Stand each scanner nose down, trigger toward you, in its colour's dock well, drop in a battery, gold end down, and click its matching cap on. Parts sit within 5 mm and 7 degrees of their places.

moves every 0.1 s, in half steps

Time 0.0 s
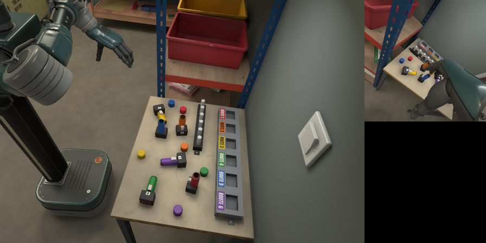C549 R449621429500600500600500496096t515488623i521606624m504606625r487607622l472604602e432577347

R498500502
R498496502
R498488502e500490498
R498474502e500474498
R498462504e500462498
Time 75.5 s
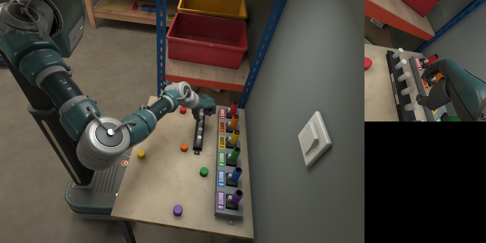C549 R536668406519598497581486558038t514520624i523573625m507573625r490540566l479539560e464605326

R496514510506528524500e518502520
R498512506506528522500
R498510504504522518500
R498508502502516512500
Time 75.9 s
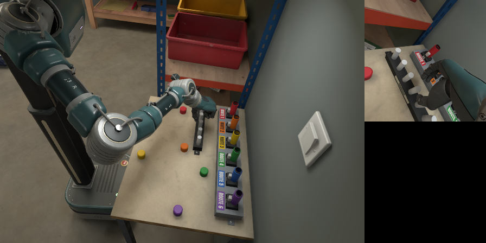C549 R535671407503600499591498541038t514520624i523573625m507573625r490540566l479539560e467606330

R498504502502508506500
R498502502500504502500
hold
hold
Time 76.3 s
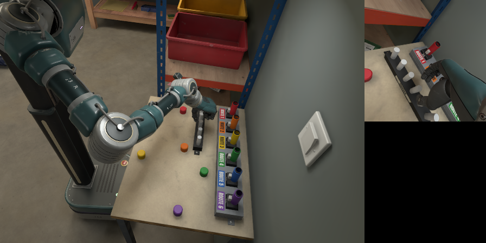C549 R535671407500600500593500537038t514520624i523573625m507573625r490540566l479539560e468607331

R498508502t501503500i500498500m500497500
R498520502t501505500i500496500m500495500
R498532502i500496500m500495500
R498534502t500504500i500496500m500494500
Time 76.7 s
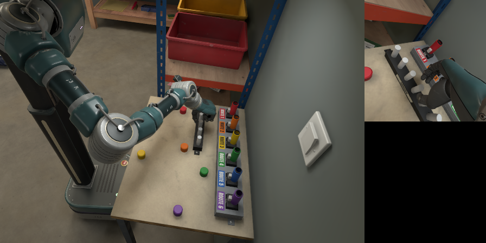C549 R535675407500600500593500537030t515524624i523570625m507569625r490540566l479539560e467608331

R498528504t500504500i500496500m500494500
R498518504t500504500i500496500m500494500
R498508502t500504500i500495500m500494500
Rt500504500i500495500m500494500
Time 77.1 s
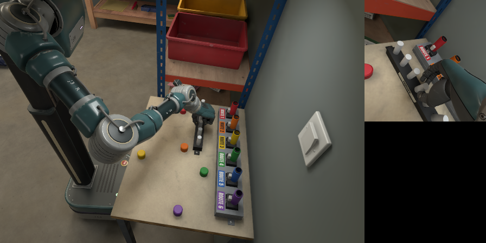C549 R535680408500600500593500537020t515528624i523565625m507562626r490540566l479539560e467611333

Rt500504500i500495500m500494500
Rt500504500i500495500m500494500
Rt499500500i500495500m500499499
R498498502i500495500
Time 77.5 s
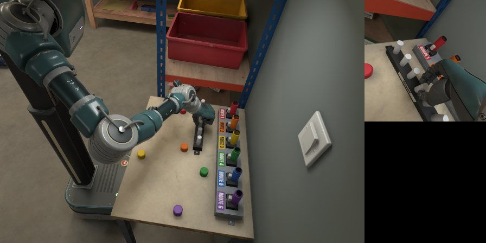C549 R535680408500600500593500537013t515530625i524559625m507557626r490540566l479539560e467611333

R498488502i500495500
R498474502i500495500
R500452500t501508498i500498499m500497499
R502434496500502500500t502513497i499497498m499495498r500500497l500500497e508464484
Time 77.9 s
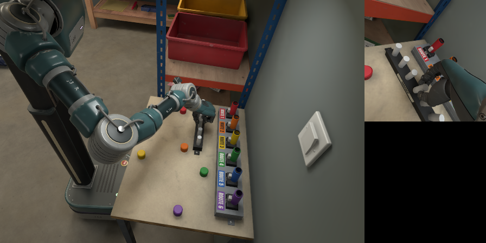C549 R535675407500600500593500537012t514529625i524555626m507557625r490540566l479539560e467609331

R512416484500506500500t502514496l501500497
R520410472500508500500i498495498m499495498r500500497
R530412454500512500500t501513496i498493497m500494497r500500497l501501497
R540422438500514500500i498492497m500493497r500500497
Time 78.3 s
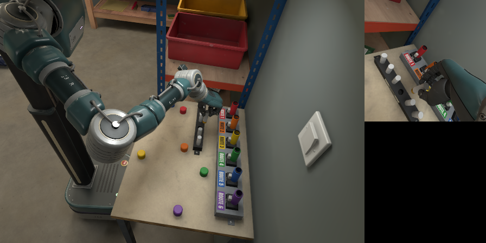C549 R539658401501600500595499532009t515533624i523557626m506557625r490540562l479539556e468600327

R551436424500514500500r500500497
R557452416500514500500t501513496r500500497l500500498
R563468410500514500500t501511497i499493498m500494498l500500498e496470484
R563484408498514500500t501509498i499494498m500495498r500501497l500500498
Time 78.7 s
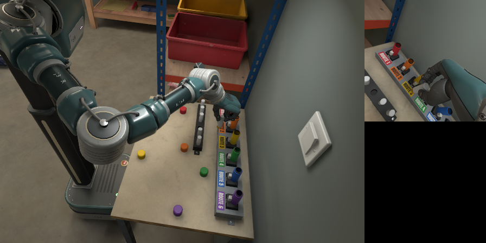C549 R551647384500600500598500522009t515532624i523556625m506557625r490540559l479540553e466593322

R561498410498514500500l500501498
R555508418500512500500t501511497
R540512438500510500500t501513496m499494497r499501499
R526512460t501514496i499493497m499493497l500501499
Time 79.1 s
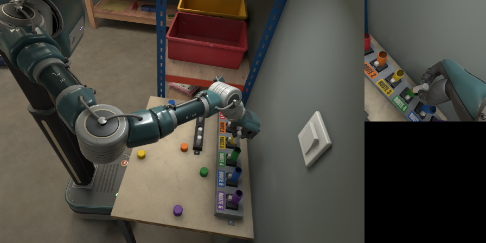C549 R562648367500600500599500513009t515532624i523556625m506557625r490541557l479541551e467592322

R512506482498504498500r499502499
Rt501509497i499495498m500495498
hold
R496500502
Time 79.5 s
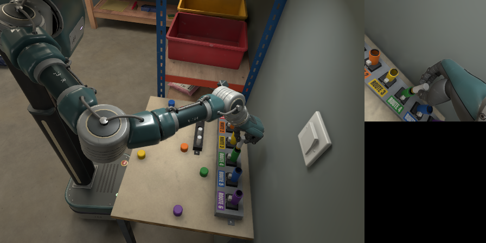C549 R564649364500600500599500511009t515532624i524556625m506557625r490543556l478542551e467592323

Rm500496498
hold
R498500504498500498500
R496506506494500498500
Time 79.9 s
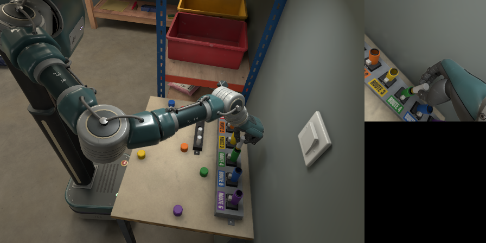C549 R564649364501600499599499511010t515532624i524556625m506557625r490543556l478542551e467592323

R496514508494500498500
R496522506494500498500
R498530504
R498536504
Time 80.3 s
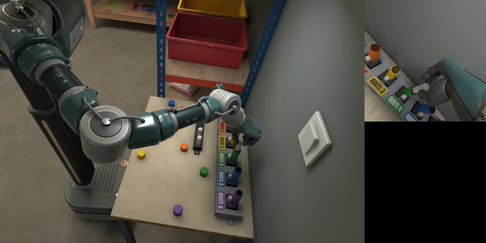C549 R564654365502600495599499512010t515532624i524556625m506557625r490543556l478542551e467594324

R498540504
R498536502e502510508
R496526502
R496512502
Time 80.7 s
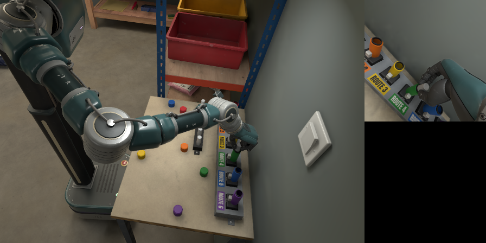C549 R564661365502600495599499512010t515532624i524556625m506557625r490543556l478542551e468597325

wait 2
R498496502
hold
Rt500507499i499496499
R498500502t500502500i500499500m500499500
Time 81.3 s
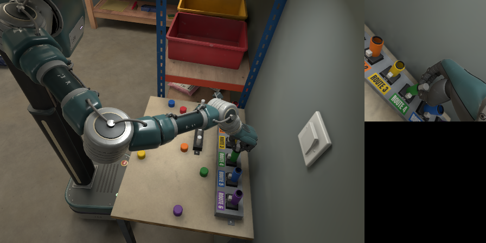C549 R564662365502600495599499512010t515531624i524556625m506557625r490543556l478542551e467597325

R498502502t500499500i500501500m500501500
Rm500502500
Rt500499500i500502500m500502500
Rt500498500i500503500m500503500
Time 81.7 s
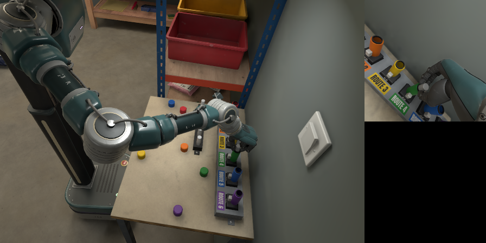C549 R564662365502600495599499512013t515529624i524558625m506558625r490543556l478542551e467597325

Rt500494500i500508500m500508501r500499501l500499501
Rt500490500i500514500m500517500r500499502
R498496504t500492500r500498506l501498505
R498486506t500496500i500508500m500508500r500499504l501499504
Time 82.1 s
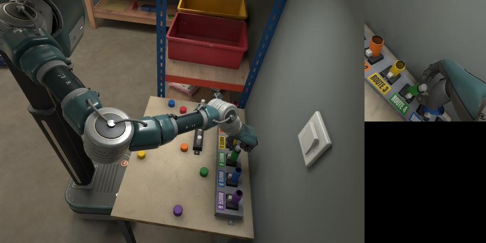C549 R564662365502600495599499512037t515521625i524571625m506574625r490541560l478540554e468597325

R496474510m500501501l501499506
R488466528500498500500r500498503
R480466550500494500500r500498503l500499504
R473472578500492500500r500499503l500500502
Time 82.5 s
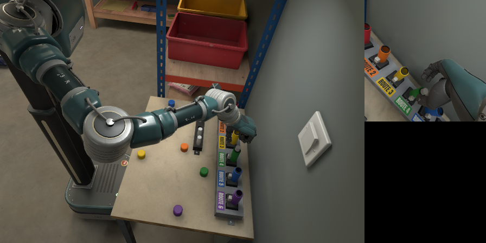C549 R562656372502600495599498514038t515520624i524573625m506573626r490539564l478539559e468596325

R467482598502490500500
R461492612502490502500r500501501e522506526
R459500614502490502500r500501501e526510534
R461506614502488502500r500501501e526514540
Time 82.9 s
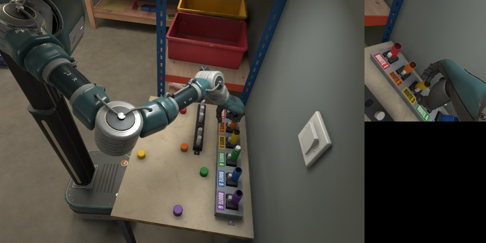C549 R555655394502600497598499521038t515520624i524573625m506573626r490540565l478539560e472597330

R461512614502488502500e526520546
R461518612502490500500r500500501e526522550
R459522612502490500500e526524554
R461528610502488500500
